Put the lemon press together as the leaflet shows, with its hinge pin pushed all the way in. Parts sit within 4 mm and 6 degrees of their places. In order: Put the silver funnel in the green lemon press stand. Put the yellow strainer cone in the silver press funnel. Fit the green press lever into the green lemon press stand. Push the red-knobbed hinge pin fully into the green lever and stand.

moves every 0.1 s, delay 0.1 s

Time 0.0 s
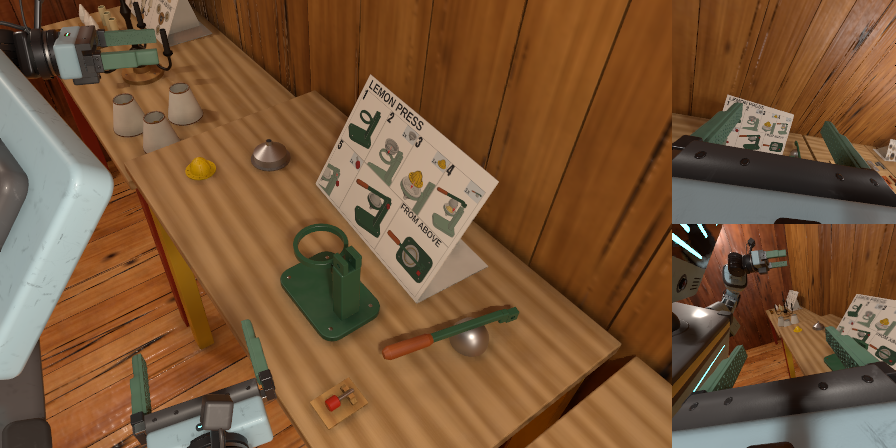C546 R458634335470508595595495531110e469693239 L433603443596508527528478407110e324636465

hold
L502510511
L504525527500499501500
L506535538499498502500
L507536541499498502500
L507536540500497502500
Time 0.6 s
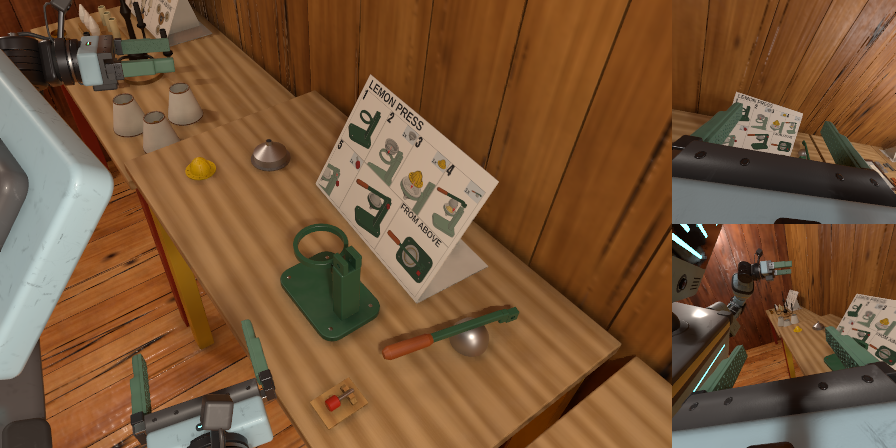C546 R458634335470508595595495531110e469693239 L435614456595510528530478407110e327651468

L507537539500497502500
L507538539499497502500
L507539538498495503500
L508540537498494504500
L508541535499493505500
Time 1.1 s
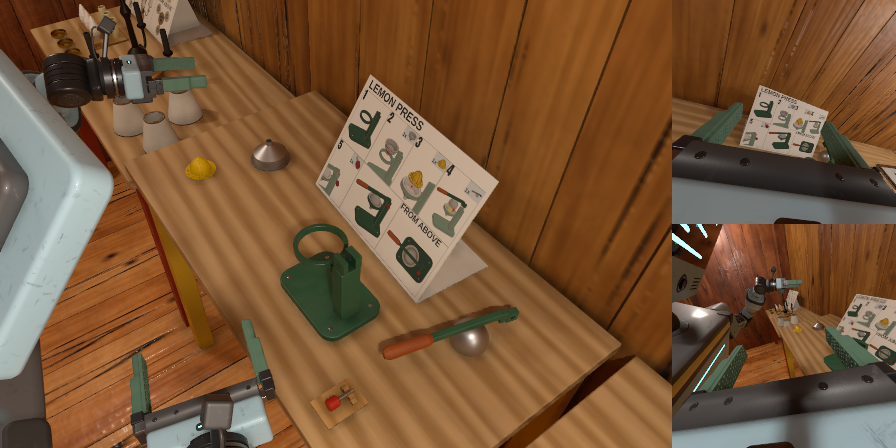C546 R458634335470508595595495531110e470693239 L440634477593515535537478410110e331675467

L508543534498492506500
L509544533498492506500
L510545533498491507500
L510545532497490507500
L509544531497489508500e509497504
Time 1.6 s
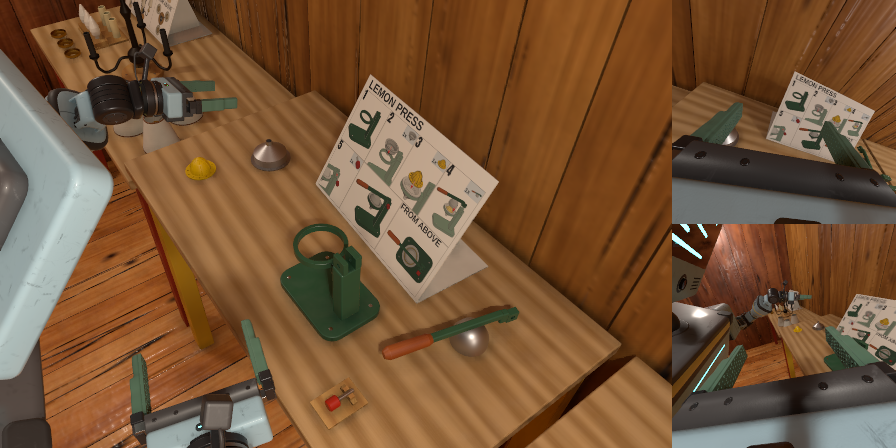C546 R458634335470508595595495531110e470693239 L445658495584527547553480417110e331680466

L509545530497489508500e515501504
L510546530497489508500e520510502
L510547529497488509500e526517500
L510547528497488509500e531521498
L510546527497488509500e533523496
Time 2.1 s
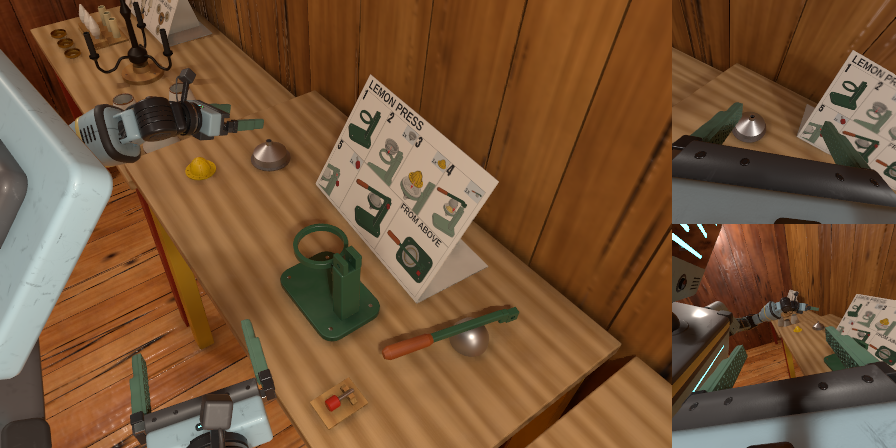C546 R458634335470508595595495531110e469693239 L451684511567542562572486432110e340683467

L510546527497488509500
L510546527497488509500
L509542525497489508500
L508535521498491507500
L506527516499493505500
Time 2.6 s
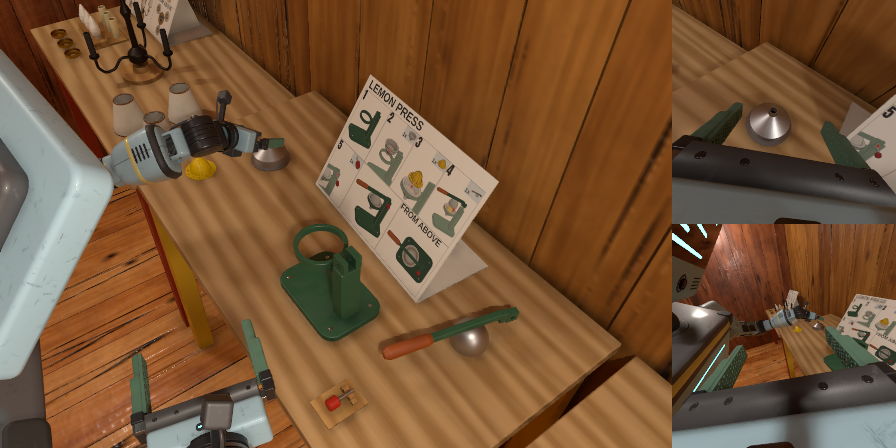C546 R458634335470508595595495531110e469693239 L456708526545554571586496449110e359693463

L504520511499495504500
L502512507499497502500
hold
hold
hold
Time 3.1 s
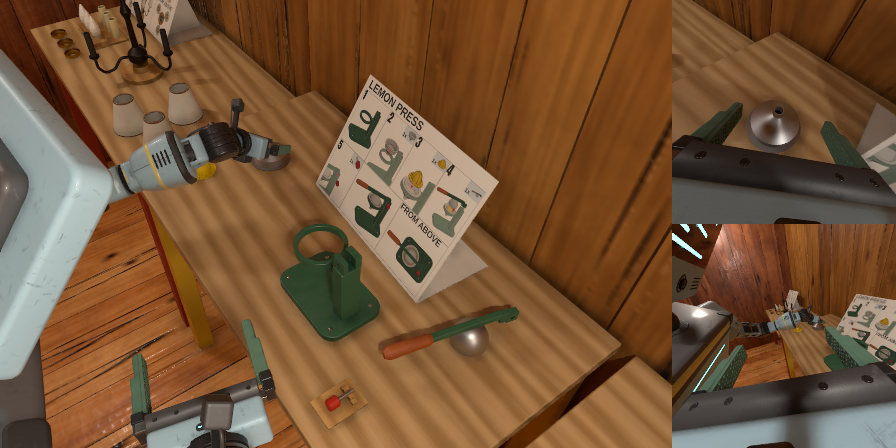C546 R458634335470508595595495531110e469693239 L458715530537557573589500454110e367696461

hold
L501510509
L501519516
L502522514
L502520509500500500500
L501520505
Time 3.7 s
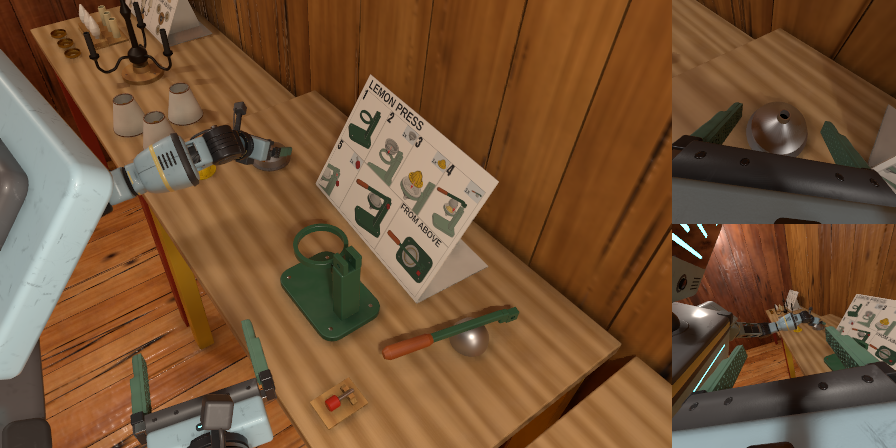C546 R458634335470508595595495531110e469693239 L458722535537557573589500455110e369696461

L501517502
L501511501
hold
hold
L499499500500500500460
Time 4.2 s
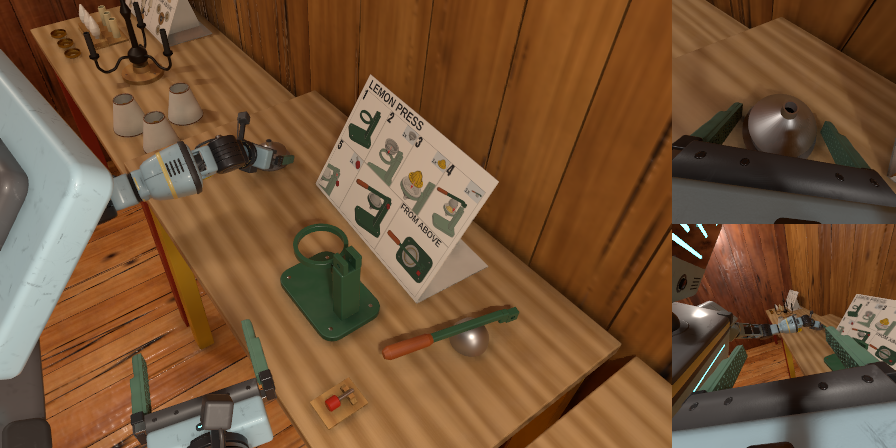C546 R458634335469508595595495531110e469693239 L459729536537557573589500455110e371698459

L499500500500500500460
L500500500500500500460
L500500500500500500460
L500500500500500500490
L500500500500500500490
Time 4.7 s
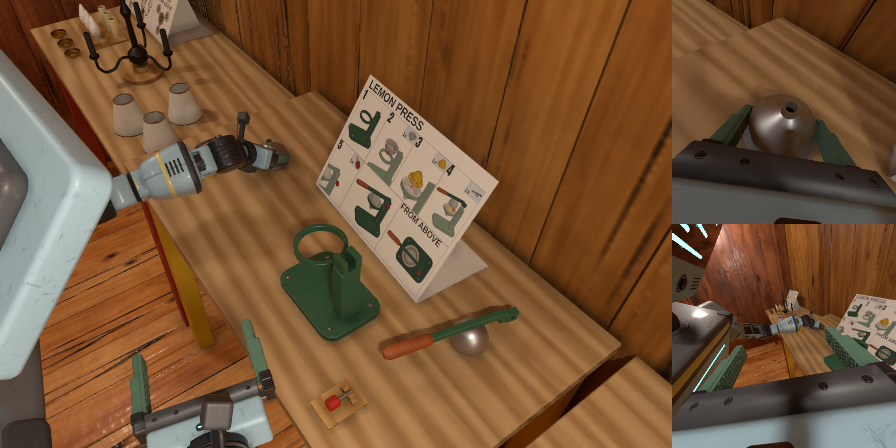C546 R458634335469508595595495531110e469693239 L459729536537557573589500454085e371698459

L500500500500500500490
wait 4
R509500504498503507500
R518500508497506514500 L500497499
R521500509496508517500 L502480493498500499500
R520501508496508517500 L505463484496500498500
R518503506496508517500 L510462470493501496500e499496502
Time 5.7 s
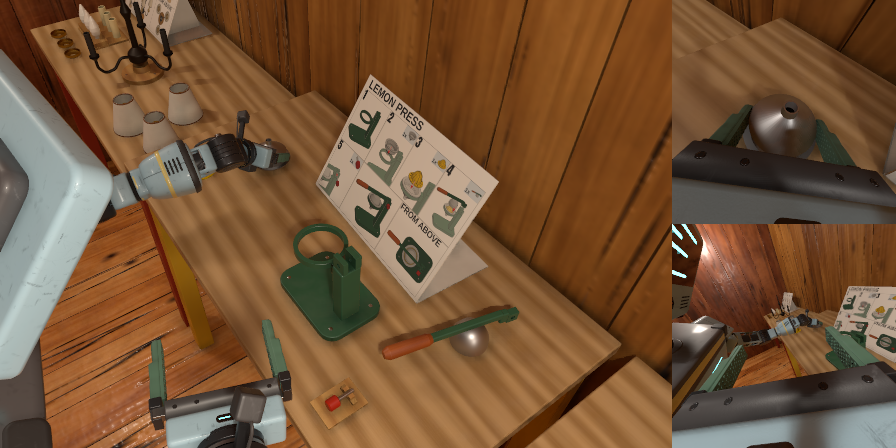C546 R464634338475507597596512524110e470691238 L459726535538558572589499455085e370697460

R516505505496508517500 L514472457491501495500
R515507505496508517500 L516477451490501494500
R514508504496508517500 L517478450489501493500
R512509504497508517500 L517477450489501493500
R511510504497508516500 L517476451489501493500
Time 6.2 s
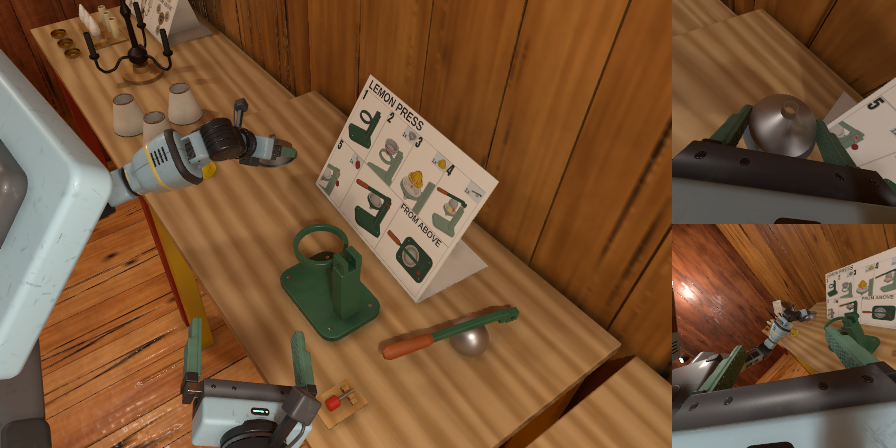C546 R473637341488507599589544507110e469688234 L465709513545565562588483455085e371697460

R511511503496507516500 L517476451489502494500
R511510503496507517500 L517477450489502494500e520505492
R511511503496508517500 L517477450489501493500
R510511503496508517500 L517476450489501493500
R509511502496508517500 L516474450489501493500
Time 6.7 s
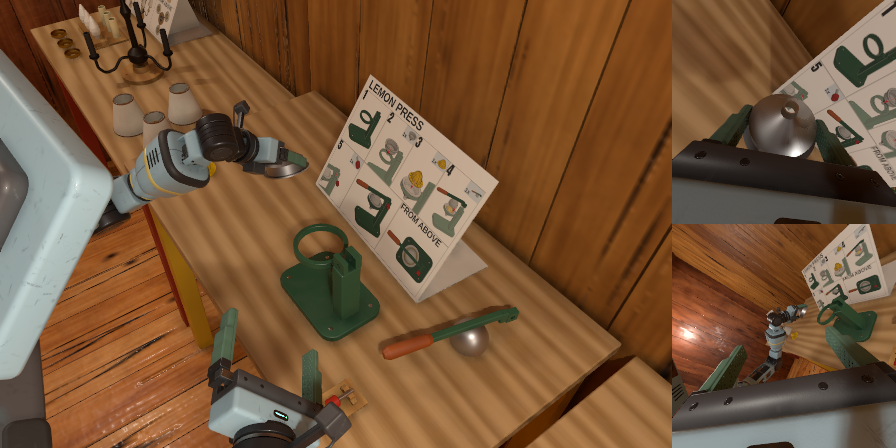C546 R479643342500512599571570492110e468686230 L474697486554570547584464459085e379699456

R509511502496508517500 L516476450489502493500
R509512502496507517500 L516477450489502493500
R509512502496507517500 L516476450489501494500e530500483
R509512502496508516500 L516476451489501494500e532500480
R509512502496508516500 L516476451489501493500
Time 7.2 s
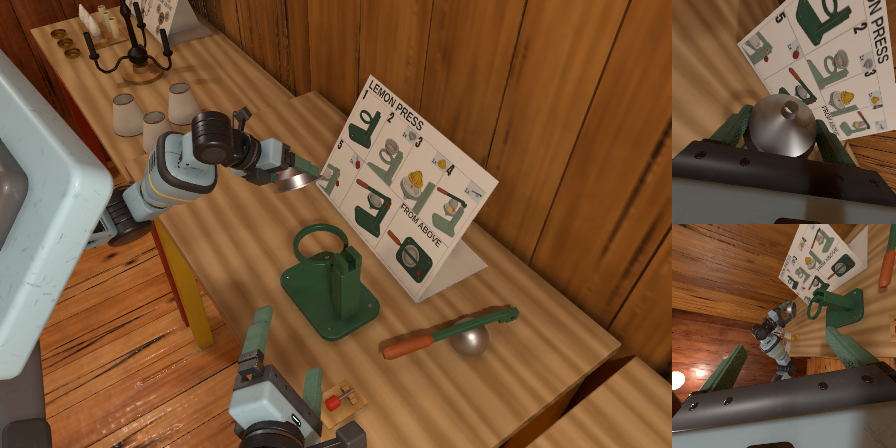C546 R484649344509520598543588479110e468685229 L481684459563571531577446467085e393699449

R509513502496507517500 L516478450489501493500
R509512502496507517500 L515478449490502493500
R508513502496508517500 L515479449490502493500
R508513502496508517500 L515478449489502493500e526498473
R508513501496508517500 L514480448489502493500e525499470
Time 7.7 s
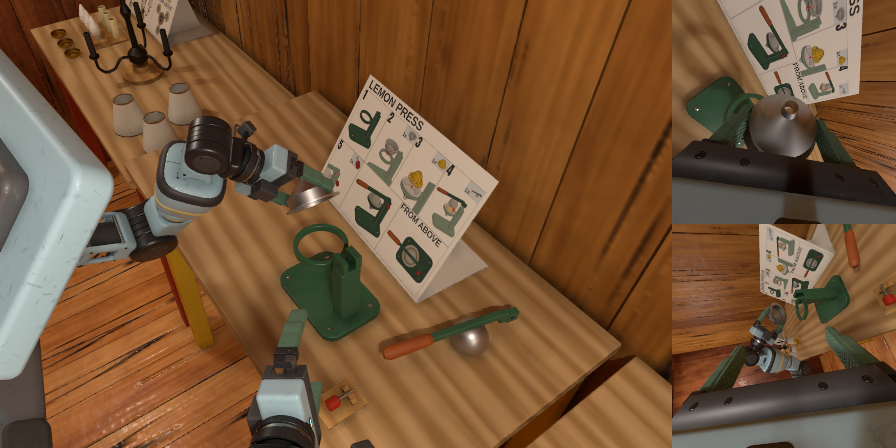C546 R489656344515530594509594469110e469684231 L489672432573567515569431478085e408697437

R508513501496508517500 L514481448489502492500e522499470
R508513502496507517500 L513483448489502492500e519500470
R508513502496507516500 L513484446489502492500e517501469
R507513502496507516500 L512487445489502491500e513504468
R507512501496508517500 L510490445489503491500e509508467
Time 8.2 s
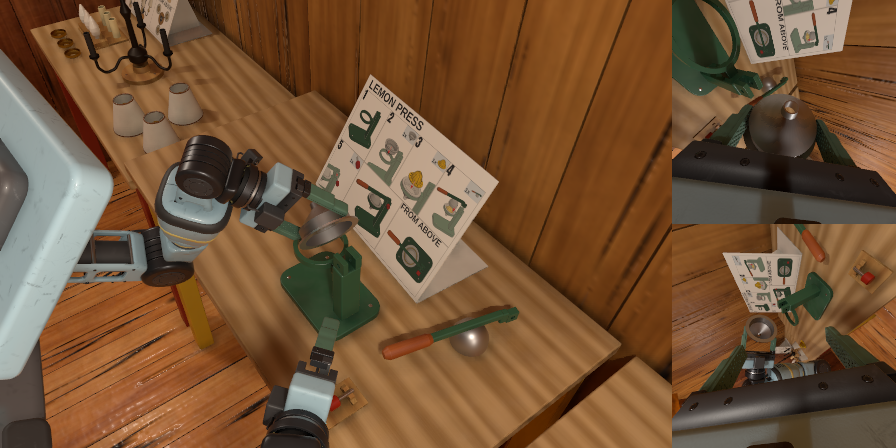C546 R494663345517541589474589464110e471684234 L496662403581558499558419492085e420697420

R507513501496508517500 L507498445489503491500
R507513502496508517500 L505507446490504490500
R507513502496507517500 L500518451491504490500
R507512502496507516500 L496526456492504490500
R505511502496506514500 L495527463494504491500
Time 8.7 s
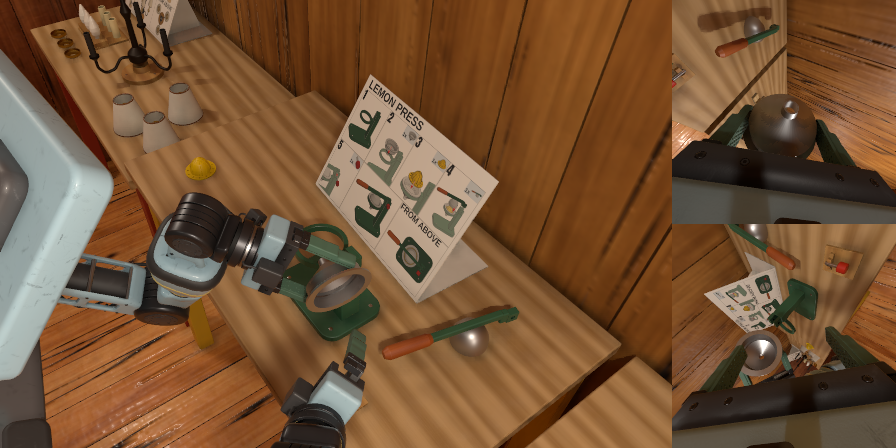C546 R498670346515552584442573465110e473684238 L499663374590542485543410507085e419706404

R504508501497505512500 L495524470495503493500
R504507500498504509500 L496518478497502495500e481520487
R503505500498503506500 L497513485498502497500e486514490
R501502500499502503500 L498507492
R500500501 L500502498499500499500
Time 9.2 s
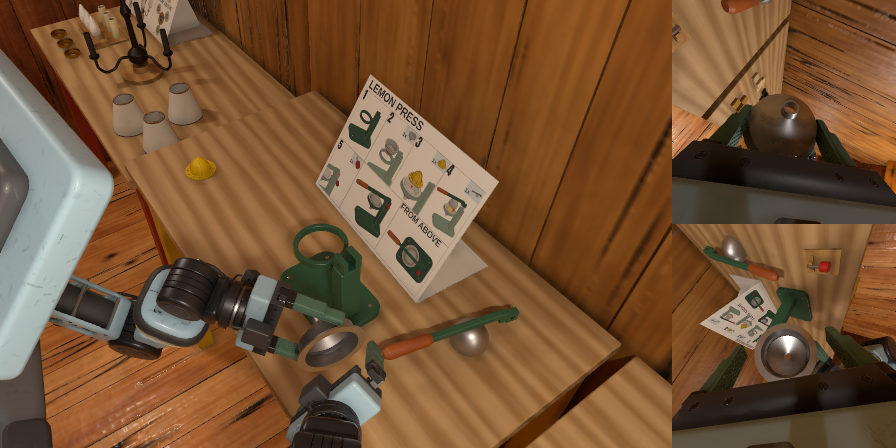C546 R500675346511559580425558468110e474684241 L496674359593529477532406513085e407720396

hold
L500500500
R500500501
R497501507500501501500
R495502514500501502500
